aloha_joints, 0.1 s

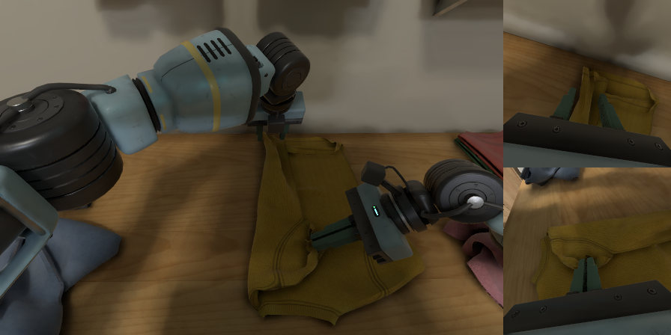R joints 93 60 -67 124 -78 54 -37, 426 -118 27, 0 74 -67, 100 0 0, 3. L joints 126 -4 -89 53 73 -80 62, 679 -46 64, 37 -1 -93, 5 -100 3, 42. Torso joints 302. Base. Head 0 45. Camera 227 0 405, 71 0 -71, 0 -100 0
[2.194, -0.077, -1.558, 0.918, 1.275, -1.390, 1.077, 0.38, 1.621, 1.045, -1.170, 2.171, -1.365, 0.939, -0.642, 0.03, 0.302, 0.000, 0.000, 0.000, -0.001, 0.785]

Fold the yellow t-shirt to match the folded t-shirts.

[2.188, -0.078, -1.559, 0.914, 1.271, -1.385, 1.074, 0.38, 1.621, 1.045, -1.170, 2.170, -1.366, 0.940, -0.641, 0.00, 0.302, 0.000, 0.000, 0.000, -0.001, 0.784]
